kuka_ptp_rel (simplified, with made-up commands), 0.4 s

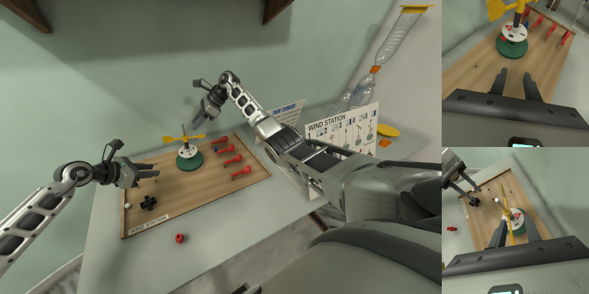R joints 57 18 -19 57 -115 91 -60, 615 -159 207, 19 63 -75, 96 -30 -1, 36. L joints 42 31 -50 88 -104 53 -35, 524 42 121, 29 -71 -64, -93 -38 0, 35. Torso joints 469. Base. Head -26 43. Camera 115 -36 547, 66 -32 -68, -43 -90 0

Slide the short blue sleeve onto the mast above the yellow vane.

R: PTP_REL {A1 -5.33, A2 1.94, A3 1.93, A4 5.38, A5 -4.38, A6 -9.45, A7 11.49}
